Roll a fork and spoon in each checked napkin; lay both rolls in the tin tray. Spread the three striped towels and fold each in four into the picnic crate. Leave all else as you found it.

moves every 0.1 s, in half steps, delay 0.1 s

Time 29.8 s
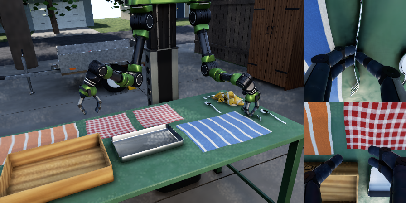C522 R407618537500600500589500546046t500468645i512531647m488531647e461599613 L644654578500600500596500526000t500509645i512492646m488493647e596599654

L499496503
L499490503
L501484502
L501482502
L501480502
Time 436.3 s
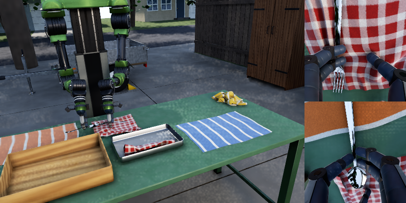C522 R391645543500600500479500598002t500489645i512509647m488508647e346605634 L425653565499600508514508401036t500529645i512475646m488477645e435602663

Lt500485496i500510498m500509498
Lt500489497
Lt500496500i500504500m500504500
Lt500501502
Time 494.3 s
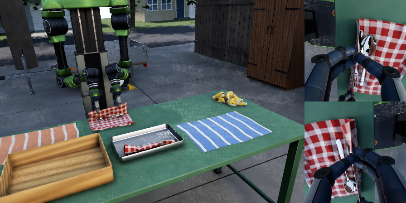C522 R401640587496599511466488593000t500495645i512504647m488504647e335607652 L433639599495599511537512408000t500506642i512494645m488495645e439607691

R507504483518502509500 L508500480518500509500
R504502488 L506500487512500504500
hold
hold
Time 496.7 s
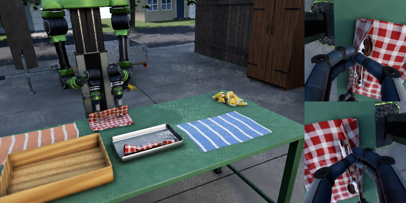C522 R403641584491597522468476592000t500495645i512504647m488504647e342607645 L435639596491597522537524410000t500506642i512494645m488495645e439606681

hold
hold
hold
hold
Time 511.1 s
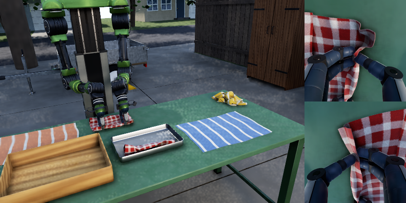C522 R414655555500600501465499594000t500493641i512510643m488510643e351605635 L447655567498600504538504407000t500506640i512492643m488492643e440604667

Rt500503500i500497500m500496500 Lt500496499i500504499m500504499
Rt500504499i500496500 Lt500495499i500504499m500505499
Rm500496499 Li500505499
Rt500505498i500495499m500495499
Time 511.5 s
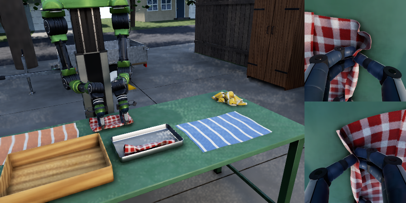C522 R414654555499600502465497594000t500495641i512508644m488508644e351605635 L447654566498600505537505407000t500506642i512493644m488493644e440603666

R501502502503500501500 L501500502502500499500t500494498i500506498m500506498
L501500502503500501500
Rt500506498i500495499
Lt500493497i500506498m500507498
hold
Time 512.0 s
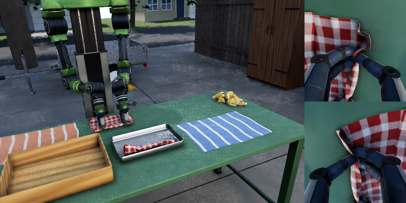C522 R414654555499600503465496594000t500495642i512507644m488507644e351604634 L447654567497600506537507408000t500506642i512493645m488493645e440603666

Ri500494498m500494498
Li500507497m500507497
Rt500507497
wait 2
R499500503 L500498500
R499498503 L500496500
R499494503 L500492500
R499490503 L501488502
R499486503 L499484503
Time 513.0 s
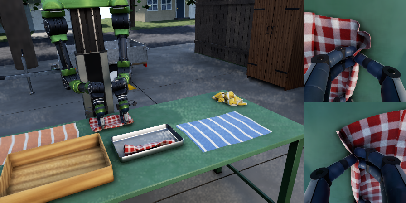C522 R414654555499600504465496594000t500495642i512507645m488507644e351604634 L447654566497600506537507408000t500506642i512494645m488494645e440603666

R499482503 L499482504497500499500
R499480503495500498500 L498480505495500498500
R499478504492500496500 L498478505490500495500
R496474508487500494500 L496474508485500493500
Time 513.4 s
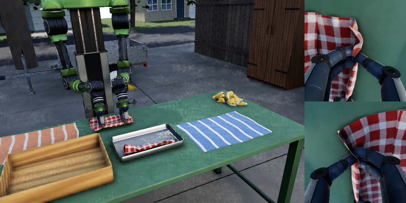C522 R414652555499600503465497594000t500495642i512507645m488507645e351605634 L447651567497600505537506407000t500506642i512494645m488494645e440603666

R497472510485500493500 L497474510482500491500
R495472510483500493500 L495474510480500492500
R495476510483500495500 L497476510483500493500
R498482505 L498484507488500496500
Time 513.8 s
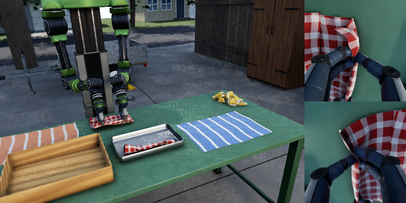C522 R414647556502600495465505594000t500495642i512507645m488507645e348606638 L447647567502600496538496407000t500506642i512494645m488494645e439605672

R499490503495500498500
hold
L498498501
R499500503
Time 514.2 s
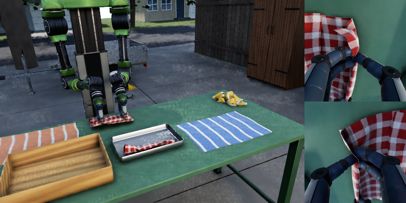C522 R414645557504599491465510593000t500495642i512507645m488507645e347606640 L446645568503600491537490408000t500506642i512494645m488494645e439605675

hold
hold
L501498502
L501498502
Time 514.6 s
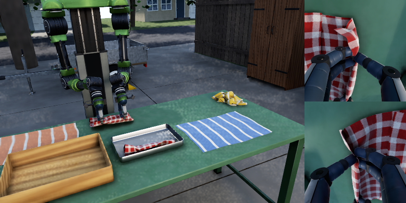C522 R414645557504599491465510593000t500495642i512507645m488507645e346606640 L446645568503599491537490408000t500506642i512494645m488494645e439605675

R499494503496500499500 L499494504495500498500
R498486507490498497500 L496486508492500496500
R493474515483496495500 L493474515485500493500
R490464525476494492500 L490464525478500491500
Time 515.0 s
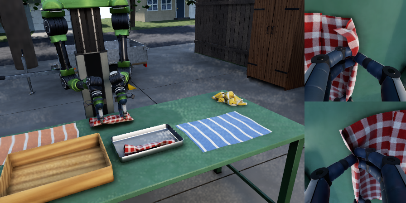C522 R414644557505599488465513593000t500495642i512507645m488507645e346606641 L446644568505599488537487408000t500506642i512494645m488494645e439606676

R485458535473496488500m500494498 L487456534471500489500
R483454542470496487500 L483454542468500488500
R481454549468498488500 L481456549468500488500
R478458552468500488500i500493498 L479458554470500487500
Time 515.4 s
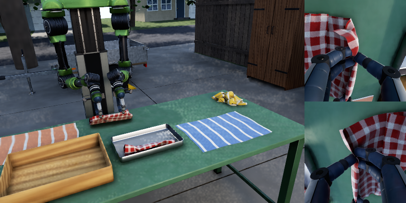C522 R411637562511596473464529589000t500495642i512507645m488507645e338607649 L444637573511596473536471412000t500506642i512494645m488494645e439607687

R476468557468500488500 L476468557470500487500
R475478562470500487500 L475476562469500485500
R473486567470500487500m500493497 L472486565468500486500
R471492569470500487500t500508497 L471492569468500488500
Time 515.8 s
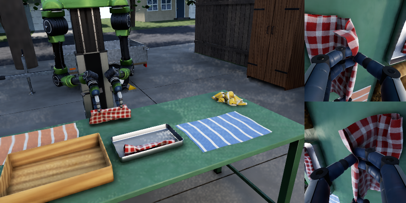C522 R408632571518588456467547582000t500495642i512506645m488507645e325606659 L441632582518588456533453418000t500506642i512494645m488494645e441606702

R471498569470500487500 L471498569470500487500
R473504567470500487500 L473504567471500489500
R474514564471500489500i500493497 L474514564473500488500
R475524562473500488500t500508496 L473526562473502490500
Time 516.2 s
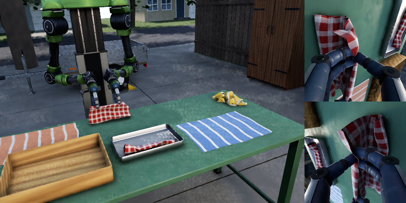C522 R403632582523578442471562572000t500495643i512507645m488507645e309602664 L436631593524578442530437428000t500506642i512494645m488494645e449603717

R476534557475498490500 L476536557478502491500
R479540554480498490500 L477540555480502492500
R481548549485500493500 L481548549483500493500
R484552544488500496500 L482552545487500494500
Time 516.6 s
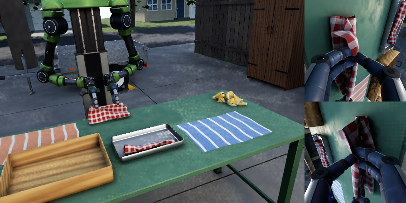C522 R399637591528568432474573563000t500495643i512507645m488507645e298598660 L432637603527568432526427437000t500506642i512494645m488494645e459600722

R485556537492500496500 L485558537490500497500
R485558531 L485558531
R489550523 L491548522
R493536515500500500500 L493536515
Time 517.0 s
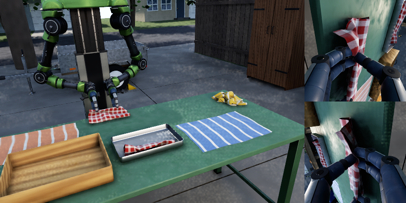C522 R397646597529564429476577559000t500495643i512507645m488507645e295597653 L430646609529564429524423441000t500506642i512494645m488494645e465599720

R496520508
hold
hold
R501500502
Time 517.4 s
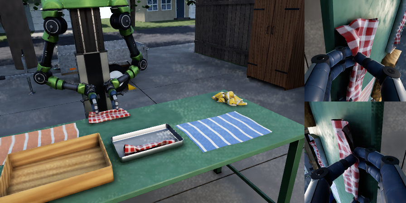C522 R396650599529564429476577559000t500495643i512507645m488507645e295597652 L429649610529564429524423441000t500506642i512494645m488494645e465599719

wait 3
L501502502
R500500500t500507497i500494497m500494498 Lt500494498i500505498m500506498
R500502500t500501499i500498499m500498499 Lt500499500i500501500m500501500
Rt500493502i500505501m500505501 L500502500t500507502i500494501m500494501
Rt500490502i500507501m500507501 Lt500509502i500493501m500493501
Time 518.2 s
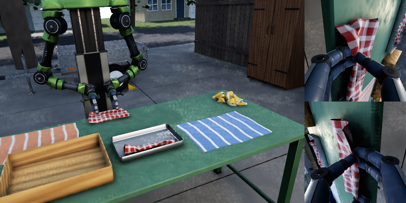C522 R397650599529564429476577560000t500494643i512507645m488507645e296597652 L429650610529564429524423441000t500506643i512493645m488493645e465599719

Rt500490503i500507502m500507502 Lt500509502i500493501m500492501
Rt500495501i500504501m500504501 Lt500505502i500496501m500496501
R499500503t500496500i500504500m500504500 L499500503t500504501i500496501m500496501
Rt500498500 Lm500498500
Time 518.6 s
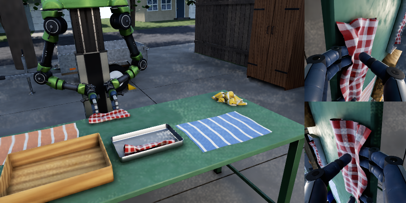C522 R397650599529564429476577560012t500485645i512513647m488514647e296597652 L429650610529564429524423441012t500515645i512487646m488486647e465599719

R498500505t500497500i500503500m500503500 L498500505t500503500i500497500m500497500
R498500507 L498500507
R496500512t500498500i500502500m500502500 L494500513t500502500i500498500m500497500
R492500520i500502500 L492500520i500498500m500498500
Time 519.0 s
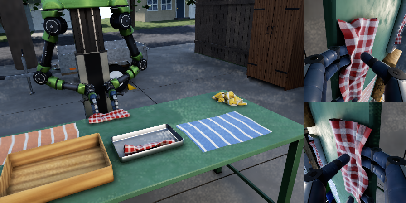C522 R396650599529564429476577559018t500482645i512516647m488517646e295597651 L429650611529564429524423441018t500518646i512483647m488483647e466599719

R488500527t500498500i500503500m500502500 L488500527t500502500i500497500m500498500
R486500532 L487500530i500498500
R486496532505500502500t500496500i500504500m500504500 L488496532505500502500t500503500i500496500m500496500
R487490530510500505500 L487488530512500504500t500503500m500497500
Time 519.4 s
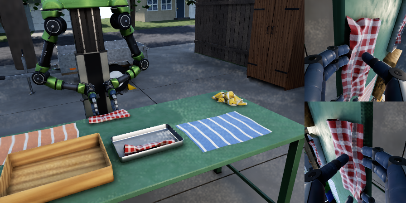C522 R394650604529564429476577559022t500480645i512519647m488519646e294597647 L427650615528564429524423441022t500520646i512481647m488481647e469599717

R490480525517500507500t500495500i500505500m500505500 L490480527517500507500t500505500i500495500m500495500
R492476520522500509500 L492474520524500508500
R495470510527500512500t500495500i500505500m500505500 L497472510527500510500t500505500i500495500m500495500
R500470500530500513500 L500470500529500511500
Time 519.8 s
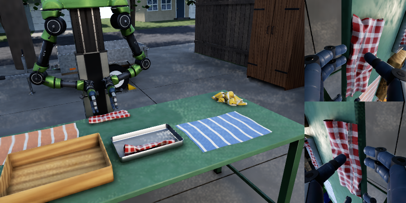C522 R393648608526572436473569567032t500475645i512524647m488524646e292595643 L426647619526572436527431433032t500525646i512476647m488476647e473597716

R505468490530500513500t500496500i500504500m500505500 L505468490530500513500t500504500i500495500m500495500
R509468482532500512500t500497500i500503500 L507468483532500514500i500497500
R511470477532500514500t500496500i500504500m500504500 L510470475532500514500t500504500i500496500m500496500
R512474473534500513500m500503500 L512476473532500514500
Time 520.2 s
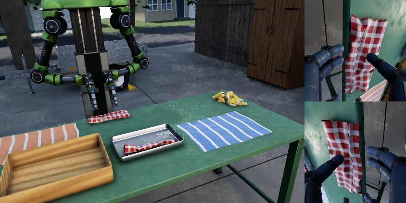C522 R393643607520584450468554578041t500470645i512528647m488529646e291595651 L426643618520584450532446422041t500530646i512471647m488471647e469597721

R514482468534500513500t500496500i500504500m500504500 L513482466534500513500t500504500i500496500m500496500
R518490460534500513500 L516490461535500515500
R521496450535500515500t500496500i500504500m500504500 L521494450535500515500t500504500i500496500m500496500
R526500440537500515500 L526500440535500515500
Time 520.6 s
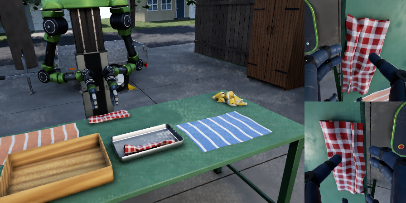C522 R395641601513594468465535587049t500466645i512532647m488532646e299598662 L428640613513594468536466413049t500533646i512468647m488468647e457600722

R529502431537500515500t500497500i500504500m500504500 L529504431537500515500t500504500i500496500m500497500
R530506424539498514500 L532508421539500516500
R529508426534498513500t500498500 L530508424535500515500m500498500
R525508438527498512500 L526508436527500512500m500498500
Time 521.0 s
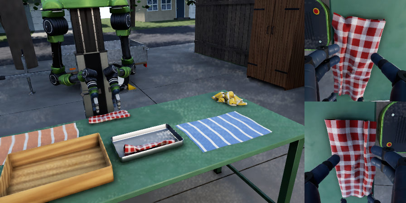C522 R400642591505599489463512592056t500463645i512536647m488536646e318604662 L432642602504599489538488408056t500537646i512464647m488465647e444605709

R517506458518500509500i500501500 L519506457518500509500
R508502480510500505500 L510502480510500503500
R502498495
hold
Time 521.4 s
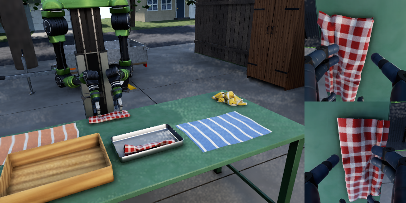C522 R403643584500600500462500593057t500462645i512537647m488536646e331607655 L436643594500600500538500407057t500538646i512464647m488463647e440607695

hold
hold
hold
hold
